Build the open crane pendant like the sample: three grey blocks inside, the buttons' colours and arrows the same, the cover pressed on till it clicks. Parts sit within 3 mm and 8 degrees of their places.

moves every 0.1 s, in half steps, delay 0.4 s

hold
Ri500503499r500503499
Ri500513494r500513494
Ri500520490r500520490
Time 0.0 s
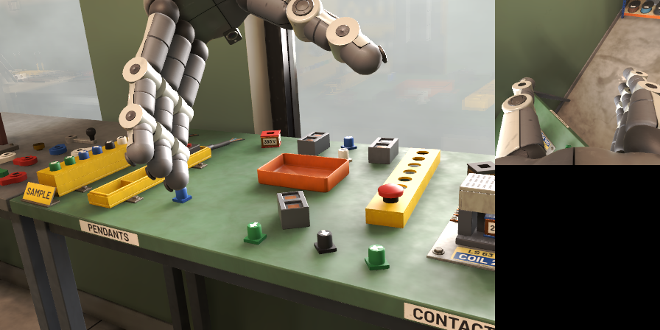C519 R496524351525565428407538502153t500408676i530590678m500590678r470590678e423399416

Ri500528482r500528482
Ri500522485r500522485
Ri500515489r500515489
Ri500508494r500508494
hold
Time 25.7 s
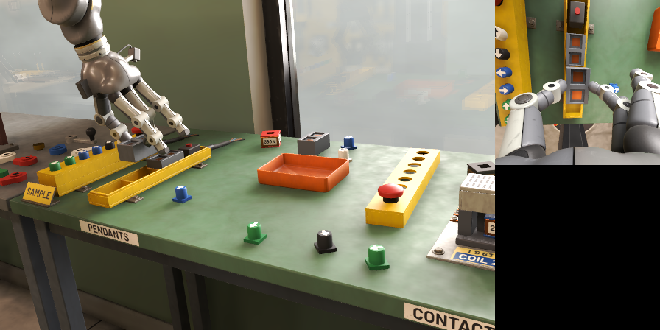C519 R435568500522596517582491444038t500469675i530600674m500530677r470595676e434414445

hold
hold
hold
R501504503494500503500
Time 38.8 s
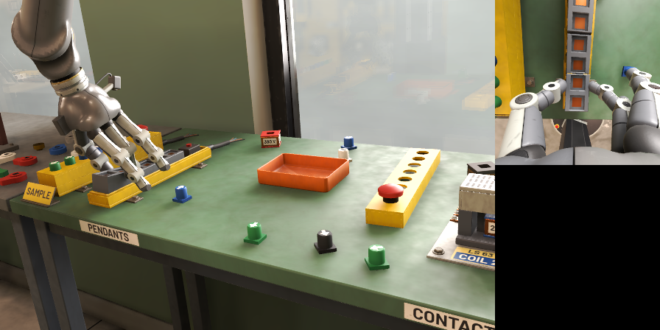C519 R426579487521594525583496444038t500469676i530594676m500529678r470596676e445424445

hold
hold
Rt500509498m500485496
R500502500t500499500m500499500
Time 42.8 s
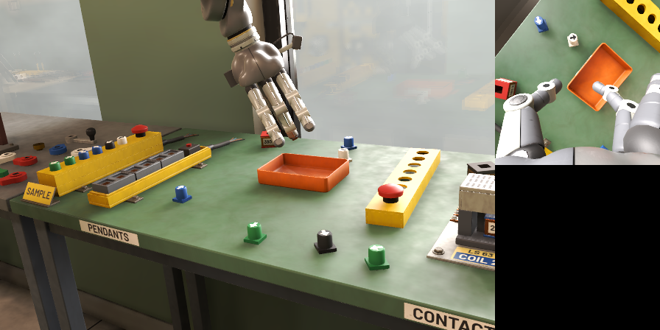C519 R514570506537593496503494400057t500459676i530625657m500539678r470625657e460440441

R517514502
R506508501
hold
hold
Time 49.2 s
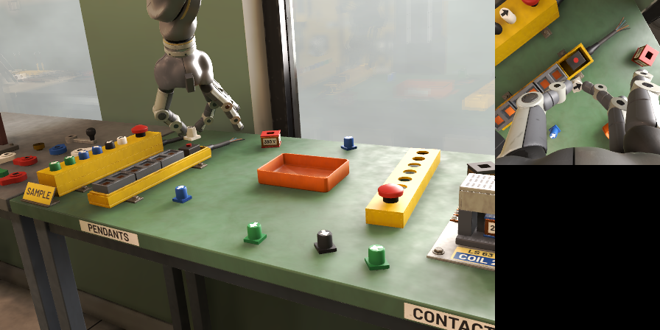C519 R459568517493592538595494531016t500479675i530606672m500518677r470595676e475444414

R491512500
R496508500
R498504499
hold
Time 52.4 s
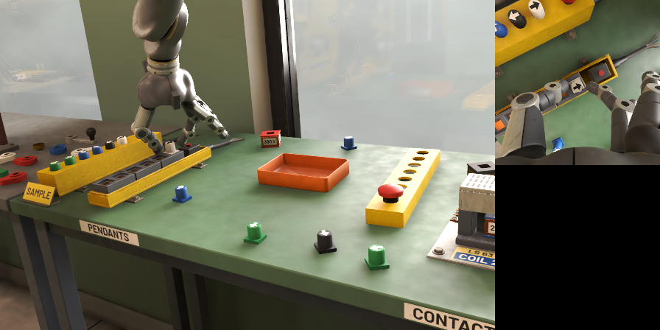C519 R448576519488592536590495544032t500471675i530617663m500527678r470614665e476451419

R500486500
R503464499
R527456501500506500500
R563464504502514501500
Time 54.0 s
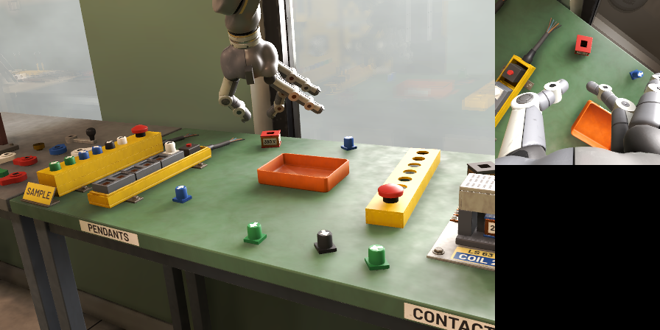C519 R500566523508589545600496492033t500471675i530624657m500527678r470625657e478451410

R602512509505532496500
R592516510505528496500
R569522507503520495500
R537526504
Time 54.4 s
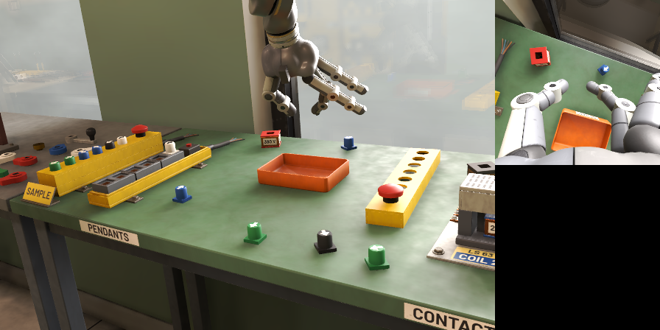C519 R524567525520587545594496465033t500471675i530624657m500527678r470625657e479455414

R511524501
R502514501
R499506502
hold
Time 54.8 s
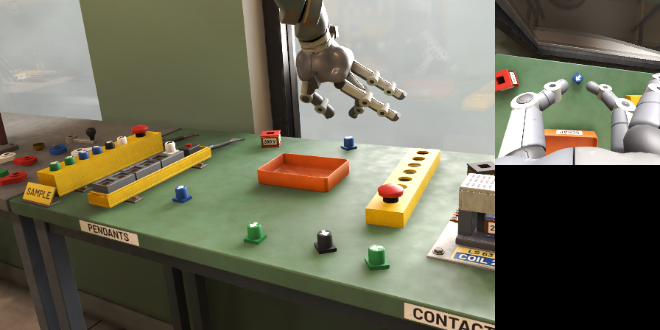C519 R542571526530586542586495449033t500471675i530624657m500527678r470625657e478464421

R500500500
hold
hold
R503514504500502500500
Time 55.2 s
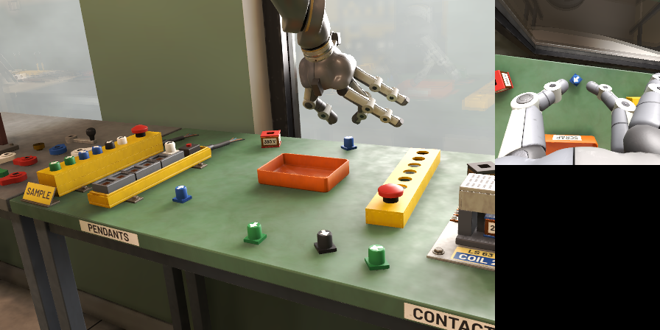C519 R543574526531585542586495449033t500471675i530624657m500527678r470625657e478467422

R506530510
R509544514500502500500
R509548514
R506538510
R503524506
R501512503
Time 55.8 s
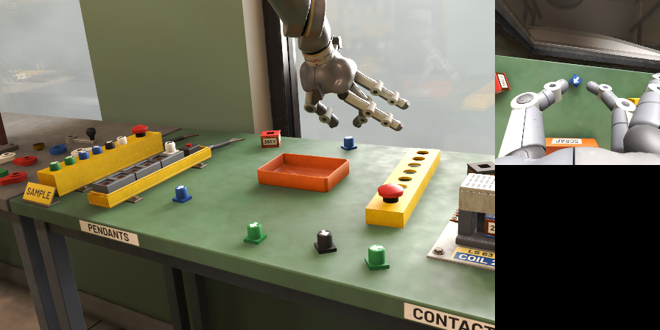C519 R543577527531585542585494448033t500471675i530624657m500527678r470625657e478470424

R500506500
hold
hold
R500500500
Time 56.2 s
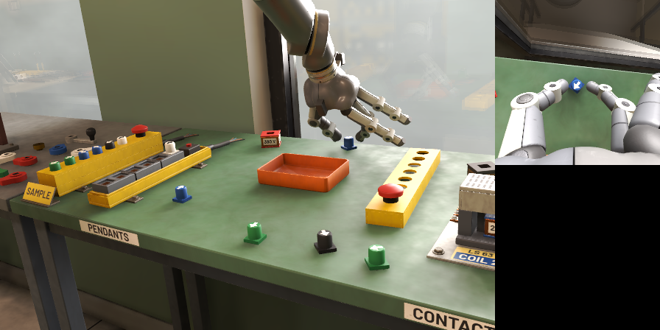C519 R545585530531585542585495448033t500471675i530624657m500527678r470625657e477479427

hold
Rt500503500m500497500
Rt500510500m500490500
Rt500503500i500499500m500495499r500499501
Ri500500499m500499500r500500499
Rt500504500i500501499m500496500
Rt500504501m500497501r500501499
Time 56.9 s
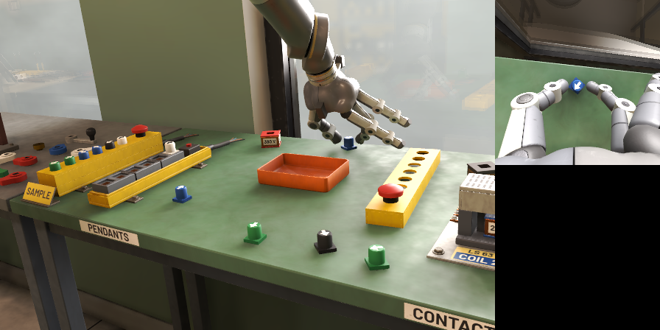C519 R545586530531585542585494448032t500471675i530624657m500527678r470625657e477480428

hold
Rt500501500i500499501m500497499
Rt500506497i500495504m500489495r500500499
Rt500511495i500493506m500481492r500496504
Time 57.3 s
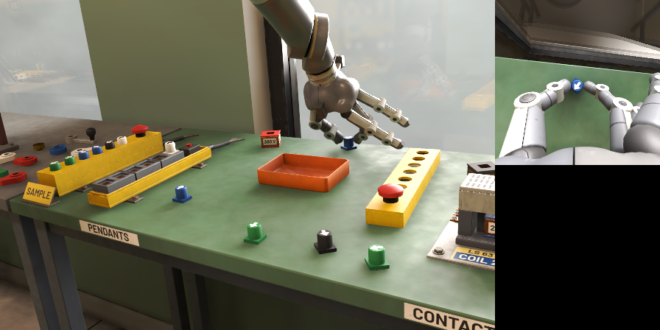C519 R545586530531585542585494448023t500476675i530624657m500521678r470622659e477480428

R500496500t500513494i500493506m500479491r500492506
R500476500t500513495i500492506m500479492r500492506
R496454498500502500500i500492506r500492506
R473440495500508500500i500492506r500492505
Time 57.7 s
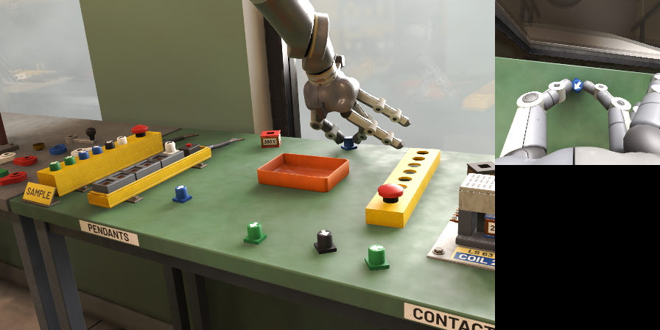C519 R545586530531585542585494448018t500478676i530624657m500519678r470622659e477480428

R448436491500514500500i500492505r500492505
R425448488499518502500i500492505
R412464483499522502500i500492505r500493504e444378545
R407478478500524500500i500492505e426388563
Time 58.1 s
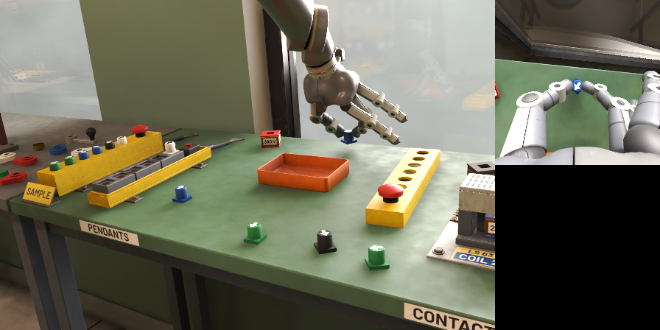C519 R545581530532585542585494447016t500479675i530615665m500518677r470613667e477475427

R407484478498524499500i500492504r500495503e419408563
R407490478497524501500i500495502r500496502e422430558
R407492478499526502500e427442548
R403494478497526501500i500496501
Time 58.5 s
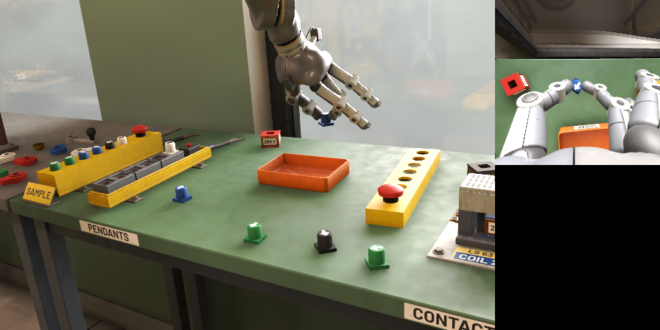C519 R530570527537585538577495436016t500479675i530606671m500518677r470605672e470449432

R399496478497528501500
R394498478498528499500r500498500
R392500477498528499500
R394500478497528501500
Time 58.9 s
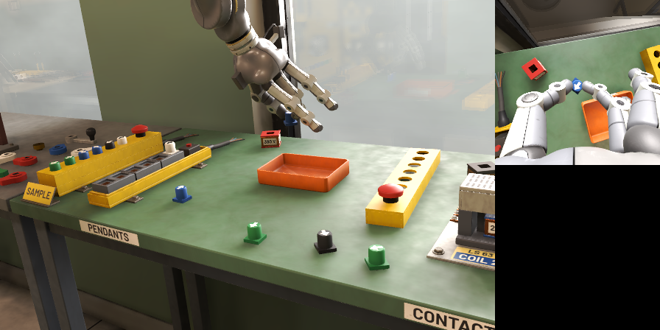C519 R507567521544585529561495421016t500479675i530598675m500518677r470598675e449429446

R394500478499528502500r500498501
R392502477500528500500
R392502477498528499500e448492525
R394504478497528501500
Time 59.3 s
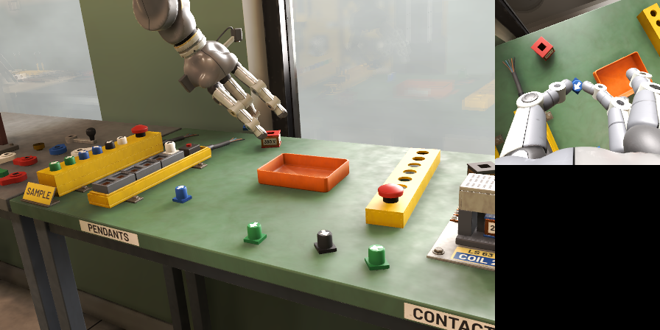C519 R487566516549585520545495411016t500479675i530594676m500518677r470596675e439424451

R397506477497528501500
R396506479497526501500
R402508480497522501500
R423512484500516500500
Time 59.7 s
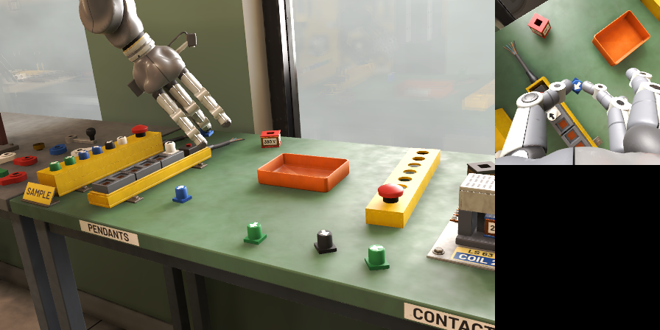C519 R464566511552585510526495403016t500479675i530594676m500518677r470595676e427420456

R457518491500508500500
R485520494
R496516498
R497508501
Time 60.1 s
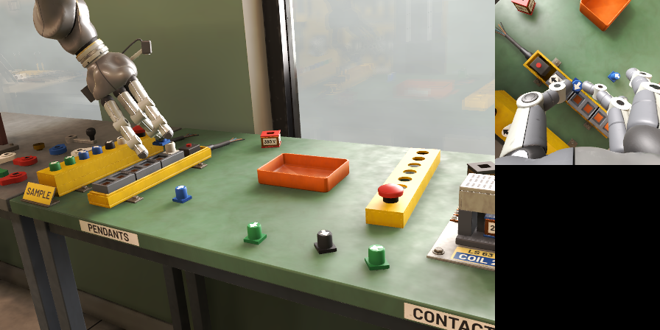C519 R442567506553585499506495400016t500479675i530594676m500518677r470594676e415420462

R497504501
hold
hold
hold
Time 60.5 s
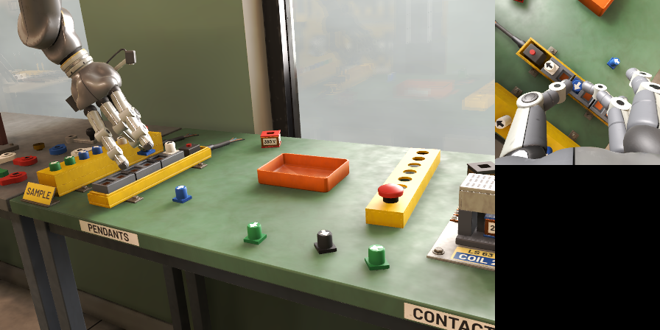C519 R437570504553585497503495400016t500479675i530594676m500518677r470594676e412423465

R499514497
R499528497499498502500
R501524498
R502514501500500500500
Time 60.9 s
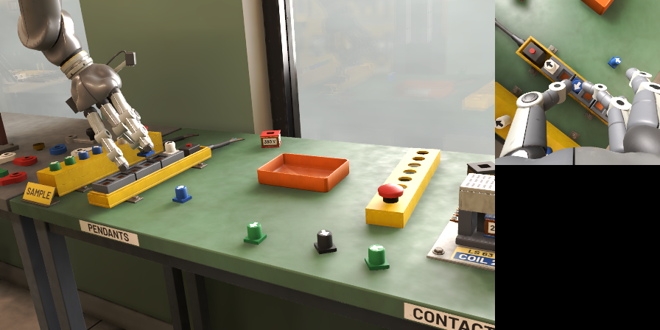C519 R436571504553585497503495400016t500479675i530594676m500518677r470594676e412423465

R499508497
R500508500
R502506501
hold
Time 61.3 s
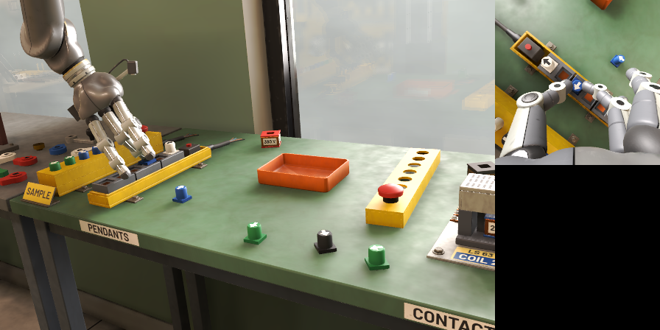C519 R436575504552585497504494400016t500479675i530594676m500518677r470594676e412426467

hold
Rt500509497m500484494
Rt500503499m500494498
Rt500499500m500501500
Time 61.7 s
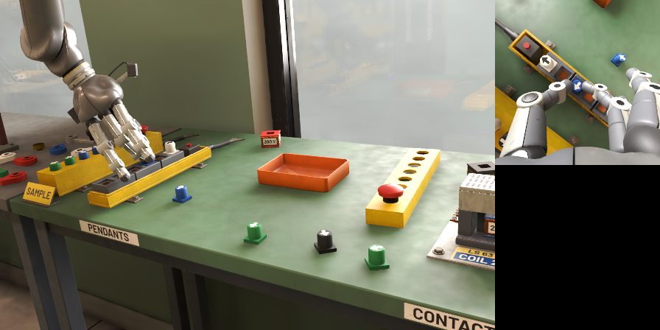C519 R436576504552585497504494400016t500479675i530594676m500518677r470594676e412427468

Rt500498500m500502500
Rt500497500m500503500
Rt500496500m500504500
Rt500493500i500514493m500507500r500515492
Rt500495500i500517491m500505500r500517491
Rt500495501i500521488r500517490
Ri500515490r500516489
Ri500512491r500514489
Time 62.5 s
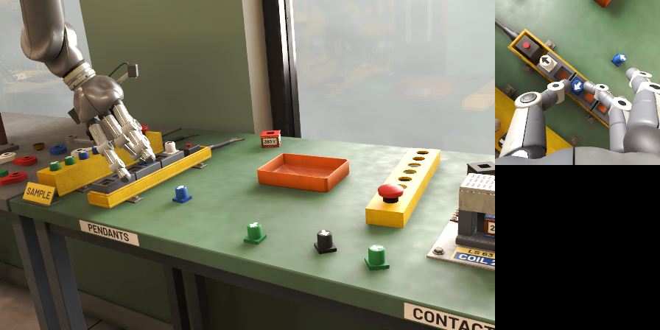C519 R436577504552585497504494400022t500476675i530594676m500522678r470594676e412427468

Rt500498500i500509493
R500498500t500498500r500506495
Ri500504497
R501494498
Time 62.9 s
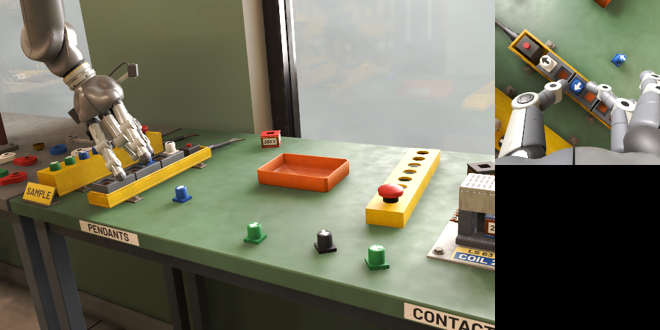C519 R436577504552585497503494400032t500472676i530615665m500526678r470613666e412427468

R501478498t500501500
R506466492
R525474466500506500500
R542488441499514502500
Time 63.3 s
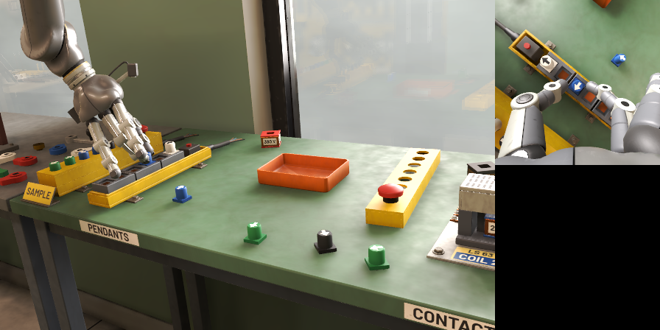C519 R436576504552585497504494400033t500470676i530624657m500526678r470624657e412427468

R554496427499524502500e536484474
R560500421499530502500
R560500421501532503500
R559498423501532503500
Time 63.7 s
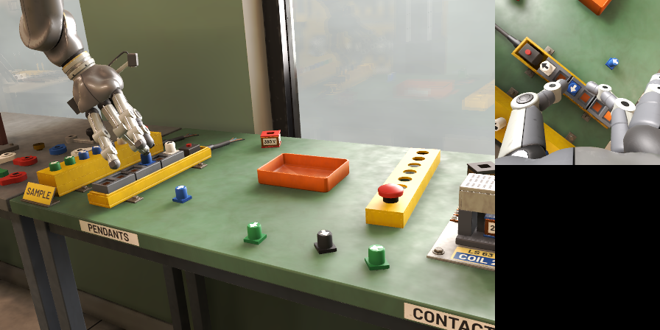C519 R439571501552585496502494400033t500471676i530625657m500526678r470624657e413422464

R558500420501532503500
R560500421501532503500
R560498421499532502500
R559498423501532503500
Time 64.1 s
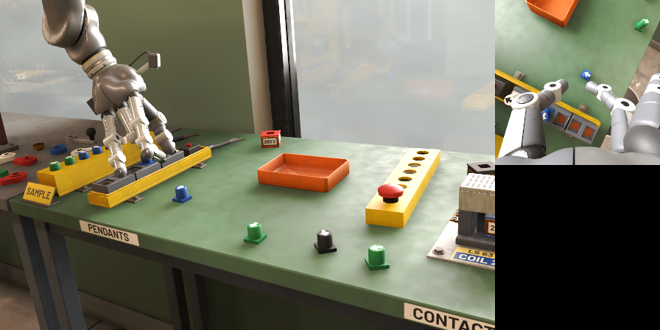C519 R451571484549586486481495402033t500471676i530625657m500526678r470624657e420419458

R559500423501532503500
R558500420501532503500
R560500421501532503500
R559500423501530503500
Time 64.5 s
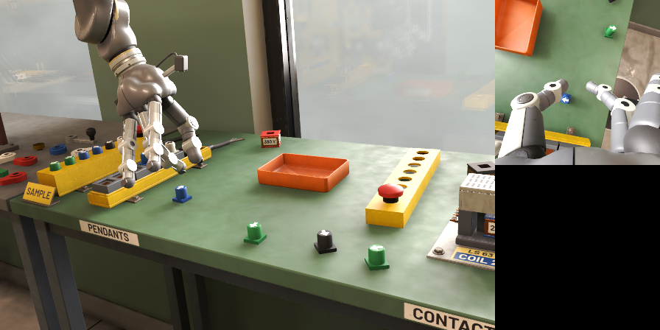C519 R464570465542587475457495410033t500471676i530625657m500526678r470624657e429417451

R554502427502526501500e545504458
R545504436500520500500
R528510460500512500500
R511516483
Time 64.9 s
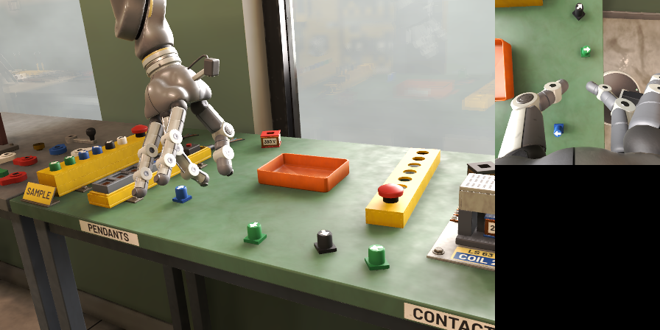C519 R477570448533588467436495423033t500471676i530625657m500526678r470624657e438416443

R505512496
R503506499
hold
hold
